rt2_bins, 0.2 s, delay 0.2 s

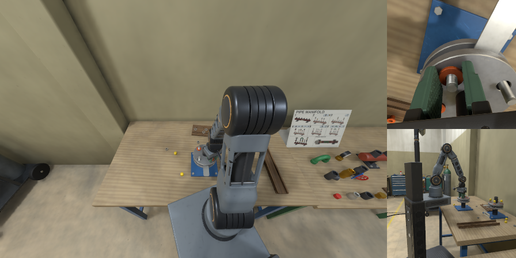R 321 -91 965, 0 1 -100, -15 99 1, 27. Base. Head -21 48. Camera 14 138 1610, 63 -24 -74, -36 -93 0

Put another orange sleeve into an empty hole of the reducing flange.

0 128 128 128 128 128 128 255 128 128 128 128 128
